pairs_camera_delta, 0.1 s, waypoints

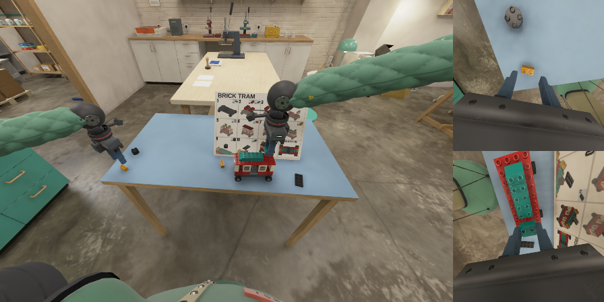R 163 -6 582, 0 73 69, 0 -69 73, 30. L -464 34 650, -1 73 69, 89 32 -33, 45. Base. Head 6 43. Camera 541, 0 -73 -69

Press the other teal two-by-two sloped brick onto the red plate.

R: position x=-1 y=+3 z=+2 rotation rx=+0.0 ry=-0.4 rz=-0.3 grip=-10 | L: position x=+0 y=+0 z=+0 | base forward=+0 left=+0 turn_left=+0.0 | head pan=+0.8 tilt=+0.1
